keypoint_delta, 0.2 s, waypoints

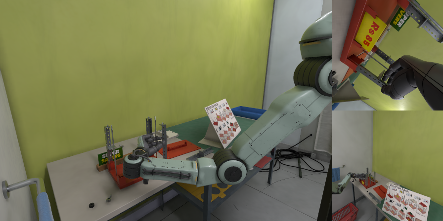R -36 358 803, 75 -2 66, -66 1 75, 11, tips 20 40 149, 31 70 150, 8 70 150, -13 51 69. Base. Camera 528, -1 24 97, 100 2 0

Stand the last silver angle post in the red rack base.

R486470487506522494491521510t499495500i500506500m500506499r500499506 B500500500
